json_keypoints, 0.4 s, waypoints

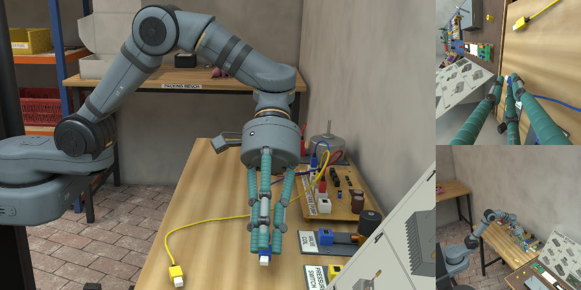R 596 -296 51, -4 -73 -68, -76 47 -45, 21. Base. Camera 567 -848 406, -7 94 -34, 100 8 1
{"arm": {"points": [601.5, -208.1, 132.5, 611.7, -305.4, 60.1, 580.5, -286.3, 41.5]}, "base": [0.0, 0.0, 0.000]}

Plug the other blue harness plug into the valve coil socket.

{"arm": {"points": [595.9, -217.2, 199.1, 603.0, -292.4, 104.4, 587.6, -268.4, 89.7]}}
